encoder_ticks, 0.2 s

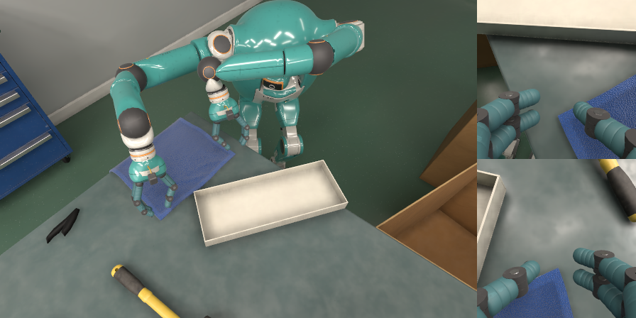R joints 88 88 -34 84 -95 78 -96, 657 -430 80, 47 7 -88, 40 -90 14, 32, tips 0 -25 145, 12 24 146, -12 24 146. L joints 150 0 -84 63 -91 101 16, 451 -208 75, 41 24 -88, 27 -95 -13, 32, tips 0 25 146, 12 -24 146, -12 -24 147. Torso joints 271. Camera 1039 -243 773, -60 5 -80, 9 100 -1
3049,3046,1663,3008,966,2939,951,32,0,-25,145,12,24,146,-12,24,146,3756,2042,1096,2764,1015,3195,2235,32,0,25,146,12,-24,146,-12,-24,147,271

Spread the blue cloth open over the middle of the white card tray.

3048,3047,1663,3008,967,2938,950,32,0,-25,145,12,24,146,-12,24,146,3755,2041,1096,2763,1013,3192,2235,32,0,25,146,12,-24,146,-12,-23,147,271
